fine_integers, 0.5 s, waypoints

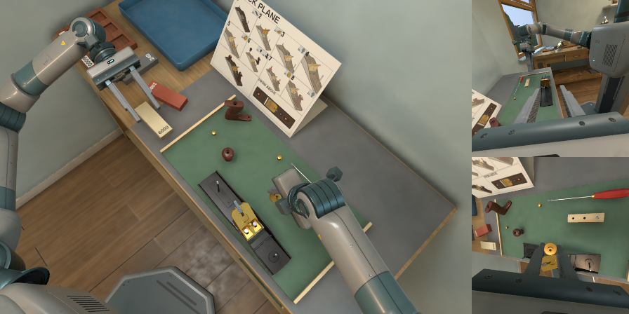R 591 -164 165, 14 34 -93, -36 -85 -37, 31. L 565 234 256, -26 -91 -32, -96 28 0, 51. Base. Camera 324 -221 1012, 32 23 -92, 57 -82 0
59104,-16413,16483,-27127,5527,-968,3056,56530,23442,25613,11965,-15980,8589,5055,0,0,0

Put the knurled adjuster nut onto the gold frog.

55562,-4270,23483,-21597,3330,-1674,62,56784,9022,26613,12342,-16374,8381,5355,47,-20,0
